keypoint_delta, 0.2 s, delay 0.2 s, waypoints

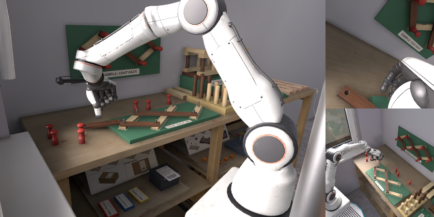R -249 381 972, 12 99 11, -13 -10 99, 22, tips 24 36 154, 24 97 157, 9 62 106, -14 57 94, -30 56 84. Base. Camera 444, 1 34 94, 100 -3 0

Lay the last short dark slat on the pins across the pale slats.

R486528491501500506505500498t500501500i500500500m500500500r500500499l500500499 B500500500
